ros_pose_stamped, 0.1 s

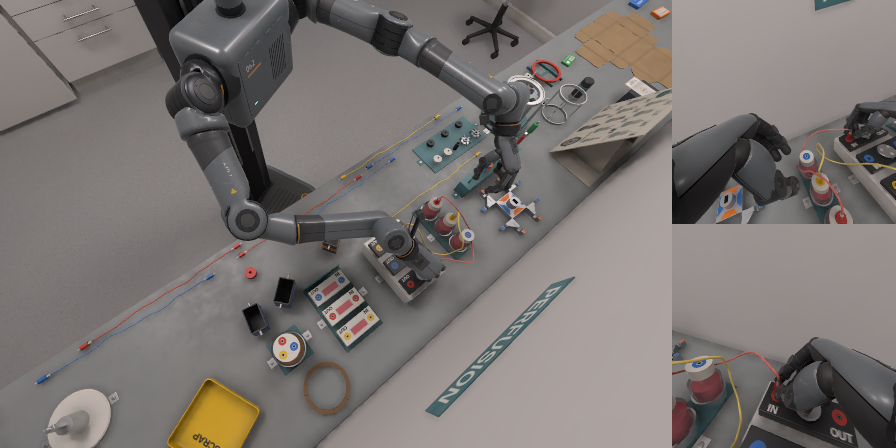R 761 -184 895, 27 43 -86, 90 -44 6, 0, tips 17 42 123, 25 62 127, 6 38 117, -14 43 56. L 781 44 1033, -16 -33 -93, -90 43 0, 33, tips 17 -22 123, 26 -71 124, 6 -72 124, -13 -40 66. Base. Camera 580 -574 1780, -13 38 -92, 89 45 6
right_pose: {position: {x: 0.7615, y: -0.1839, z: 0.8950}, orientation: {x: -0.814, y: -0.518, z: -0.239, w: 0.112}}
right_gripper: {position: 0.0000}
right_thumb: {thumb_x: 0.0170, thumb_y: 0.0421, thumb_z: 0.1228}
right_index: {index_x: 0.0248, index_y: 0.0617, index_z: 0.1267}
right_middle: {middle_x: 0.0056, middle_y: 0.0382, middle_z: 0.1172}
right_ring: {ring_x: -0.0136, ring_y: 0.0433, ring_z: 0.0561}
left_pose: {position: {x: 0.7810, y: 0.0440, z: 1.0333}, orientation: {x: 0.524, y: -0.831, z: 0.097, w: 0.159}}
left_gripper: {position: 0.0326}
left_thumb: {thumb_x: 0.0172, thumb_y: -0.0224, thumb_z: 0.1230}
left_index: {index_x: 0.0257, index_y: -0.0713, index_z: 0.1244}
left_middle: {middle_x: 0.0056, middle_y: -0.0717, middle_z: 0.1241}
left_ring: {ring_x: -0.0131, ring_y: -0.0404, ring_z: 0.0663}
base: {forward: 0.0000, left: 0.0000, turn_left: 0.000}

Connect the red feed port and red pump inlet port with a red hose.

right_pose: {position: {x: 0.7601, y: -0.1836, z: 0.8803}, orientation: {x: -0.815, y: -0.518, z: -0.235, w: 0.113}}
right_thumb: {thumb_x: 0.0229, thumb_y: 0.0820, thumb_z: 0.0978}
right_index: {index_x: 0.0217, index_y: 0.0196, index_z: 0.1031}
right_middle: {middle_x: 0.0056, middle_y: 0.0300, middle_z: 0.1110}
right_ring: {ring_x: -0.0134, ring_y: 0.0434, ring_z: 0.0561}
left_pose: {position: {x: 0.7820, y: 0.0440, z: 1.0325}, orientation: {x: 0.524, y: -0.831, z: 0.097, w: 0.159}}
left_gripper: {position: 0.0325}
left_thumb: {thumb_x: 0.0172, thumb_y: -0.0225, thumb_z: 0.1230}
left_index: {index_x: 0.0257, index_y: -0.0720, index_z: 0.1245}
left_middle: {middle_x: 0.0056, middle_y: -0.0721, middle_z: 0.1239}
left_ring: {ring_x: -0.0133, ring_y: -0.0404, ring_z: 0.0664}
